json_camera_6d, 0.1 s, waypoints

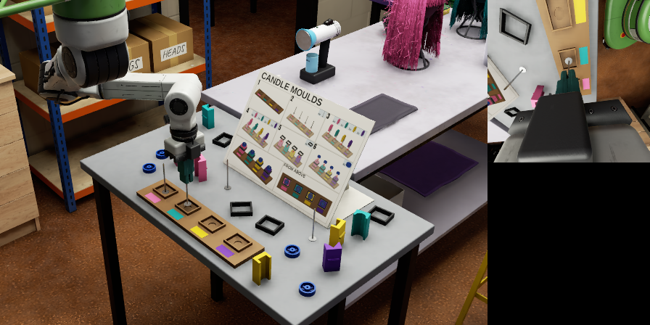R -149 37 1734, 0 84 54, -74 36 -57, 3. Base. Camera 1944, 0 -84 -54
{"arm": {"position": [-0.149, 0.037, 1.734], "rotation": [0.670, 0.402, -0.624, -0.742, 0.360, -0.565], "gripper": 0.003}, "base": [0.000, 0.000, 0.000]}

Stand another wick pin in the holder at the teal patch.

{"arm": {"position": [-0.149, 0.043, 1.738], "rotation": [0.670, 0.401, -0.625, -0.742, 0.360, -0.565], "gripper": 0.000}, "base": [0.000, 0.000, 0.000]}
